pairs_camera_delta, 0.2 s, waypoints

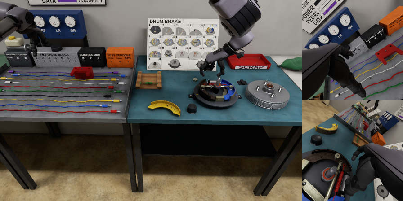R 298 -127 1011, 1 78 63, -98 -10 14, 37, tips 15 11 115, 24 82 116, 5 43 74, -11 40 66, -27 38 59. L -540 -253 985, 1 78 63, -1 63 -78, 96, tips 15 12 123, 26 -105 124, 5 -106 125, -16 -106 122, -40 -102 103. Base. Camera 635, -1 -78 -63

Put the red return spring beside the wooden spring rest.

R: position x=+25 y=+4 z=-4 rotation rx=-0.2 ry=+0.1 rz=-0.2 grip=-1 thumb thumb_x=+0 thumb_y=+0 thumb_z=+0 index index_x=+0 index_y=+0 index_z=+0 middle middle_x=+0 middle_y=+0 middle_z=+0 ring ring_x=+0 ring_y=+0 ring_z=+0 little little_x=+0 little_y=+0 little_z=+0 | L: position x=+0 y=+0 z=+0 rotation rx=+0.0 ry=+0.0 rz=+0.0 | base forward=+0 left=+0 turn_left=+0.0
